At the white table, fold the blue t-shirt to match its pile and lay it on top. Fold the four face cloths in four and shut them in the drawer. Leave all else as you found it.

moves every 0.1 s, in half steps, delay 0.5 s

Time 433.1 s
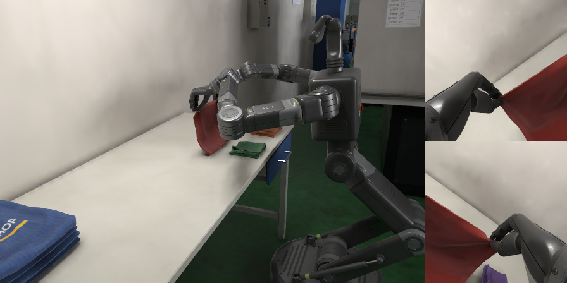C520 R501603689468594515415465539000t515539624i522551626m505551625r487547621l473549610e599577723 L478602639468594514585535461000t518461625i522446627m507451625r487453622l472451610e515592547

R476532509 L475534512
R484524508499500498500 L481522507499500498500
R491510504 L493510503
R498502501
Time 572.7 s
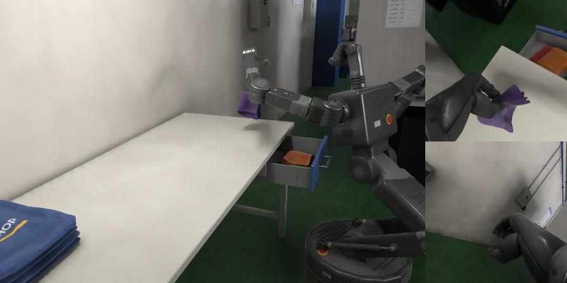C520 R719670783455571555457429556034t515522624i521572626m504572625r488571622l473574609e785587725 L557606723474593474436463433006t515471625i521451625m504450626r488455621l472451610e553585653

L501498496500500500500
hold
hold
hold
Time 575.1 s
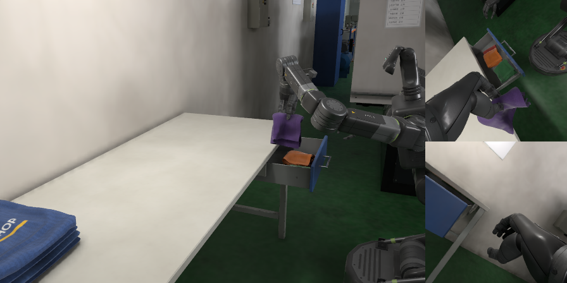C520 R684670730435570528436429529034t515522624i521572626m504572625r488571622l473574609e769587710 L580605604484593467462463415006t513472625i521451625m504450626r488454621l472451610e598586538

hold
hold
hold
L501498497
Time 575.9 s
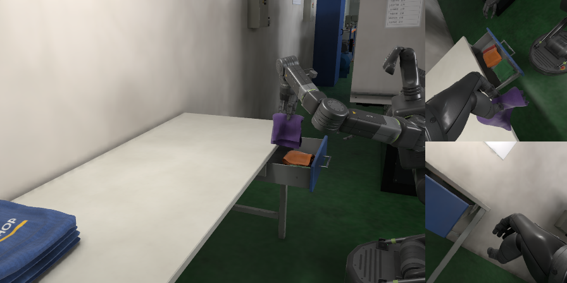C520 R684670730435571528436429530034t515522624i521572626m504572625r488571622l473574609e769587710 L579605605485593466461463416006t513472625i521452625m504450626r488454621l472451610e598586539

hold
hold
hold
hold
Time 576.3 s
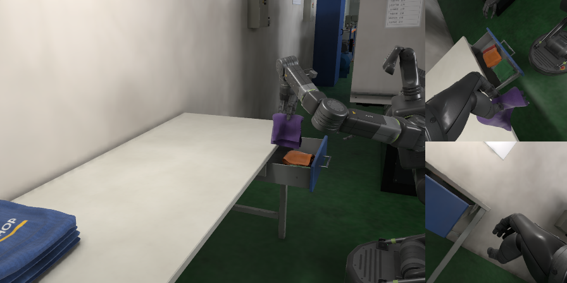C520 R684670730435571528436429530034t515522624i521572626m504572625r488571622l473574609e769587710 L579605605485593466461463416006t513472625i521452625m504450626r488454621l472451610e598586539

hold
hold
hold
hold
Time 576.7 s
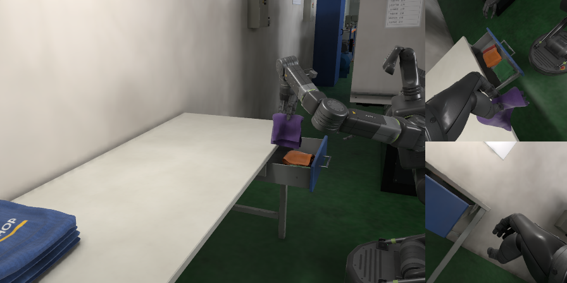C520 R684670730435571528436429530034t515522624i521572626m504572625r488571622l473574609e769587710 L579605605485593466461463416006t513472625i521452625m504450626r488454621l472451610e598586539

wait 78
L503506501
L504516505
L508528507
L509536511
L508542512
L508542512498500501500
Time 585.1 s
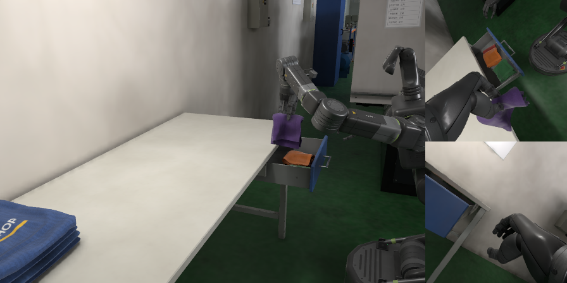C520 R684670730435571528436429530034t515522624i521572626m504572625r488571622l473574609e769587710 L579605605485593466461463416006t513472625i521452625m504450626r488454621l472451610e598586539

L507542510
L507542510498500501500
L506544508498500501500
L505544506496500502500e498514501
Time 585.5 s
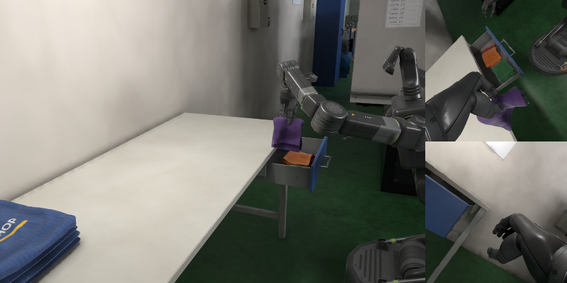C520 R684670730435571528436429530034t515522624i521572626m504572625r488571622l473574609e769587710 L580611607485593466461463416006t513472625i521452625m504450626r488454621l472451610e597589539

L505544506496500502500
L504542505495500502500
L507544506495500502500
L507542510495500504500
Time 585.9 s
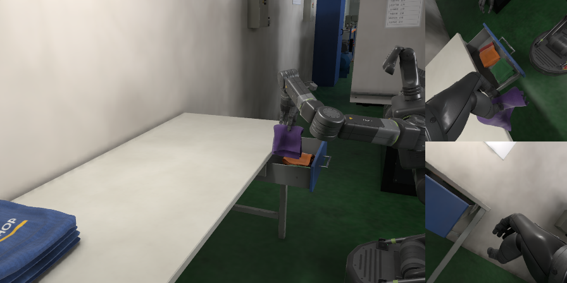C520 R684670730435571528436429530034t515522624i521572626m504572625r488571622l473574609e769587710 L581621610484592465461461416006t513472625i521452625m504450626r488454621l472451610e596595539

L510538517495500504500
L513532525495498502500
L516528530495498502500
L517522532
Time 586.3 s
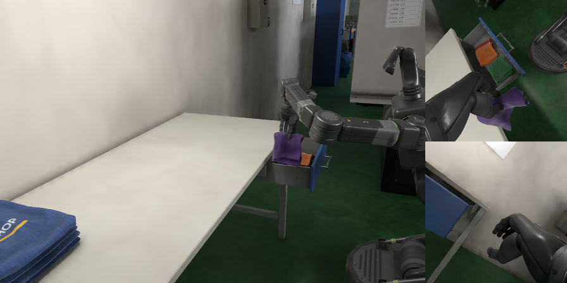C520 R684670730435571528436429530034t515522624i521572626m504572625r488571622l473574609e769587710 L582629612483591462462459417006t513472625i521452625m504450626r488454621l472451610e596597540

L518518536
R501496497 L519512537
L520510539e504498538
L520510539e504496538
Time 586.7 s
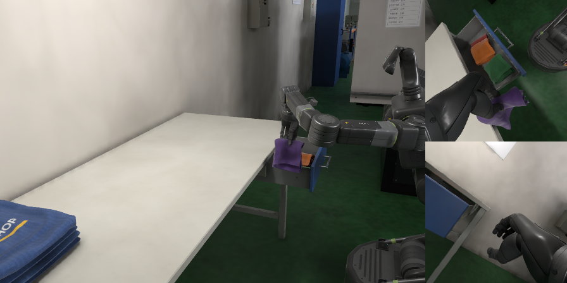C520 R684670730435571528436429530034t515522624i521572626m504572625r488571622l473574609e769587710 L584638615481589459463455419006t514472625i521452625m504451626r488454621l472451610e595600543

L518516536
L517526532498500501500
L514530526
L513534523498500501500
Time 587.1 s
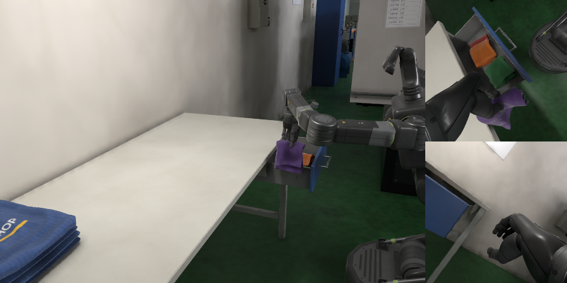C520 R684670730435571528436429530034t515522624i521572626m504572625r488571622l473574609e769586710 L588642624481588457464453420006t514472625i521452625m504451626r488454621l472451610e595602552

L511538519498500501500
L510538517496500502500
L507532510
L505522506499500503500
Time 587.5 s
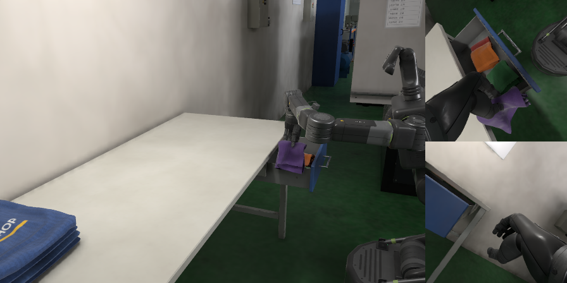C520 R684670730435571528436429530034t515522624i521572626m504572625r488571622l473574609e769586709 L591647632481588457464452420006t514472625i521452625m504451626r488454621l472451610e596603559

L503512501
hold
hold
hold
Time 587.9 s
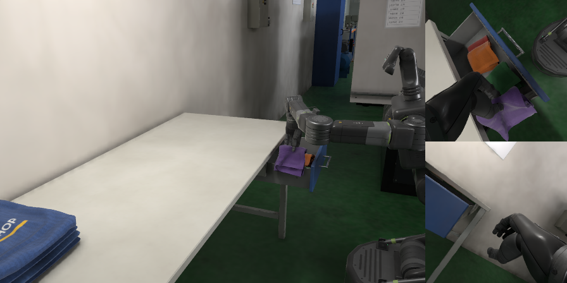C520 R684670730435571528436429530034t515522624i521572626m504572625r488571622l473574609e769586709 L593655636480587455464451421006t514472625i521452625m504451626r488454621l472451610e597607563

hold
hold
L499496498
hold
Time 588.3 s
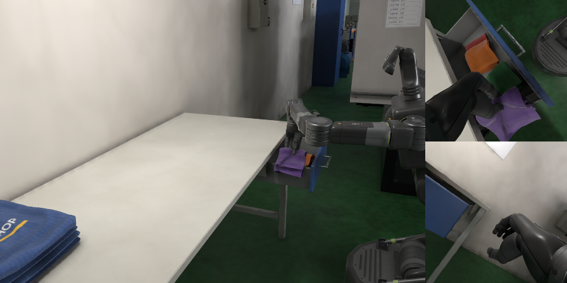C520 R684670730435571528436429530034t515522624i521572626m504572625r488571622l473574609e769586709 L593657637479587455464450421006t514472625i521452625m504451626r488454621l472451610e597608564

L501496497
hold
hold
hold
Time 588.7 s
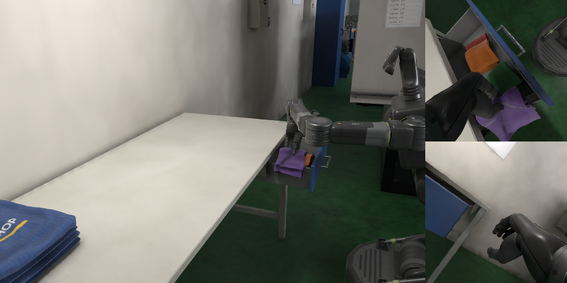C520 R684670730435571528436429530034t515522624i521572626m504572625r488571622l473574609e769586709 L593657637479587455464450421006t514472625i521452625m504451626r488454621l472451610e597608564

hold
hold
L503502501
L503508503498500501500
L505516506
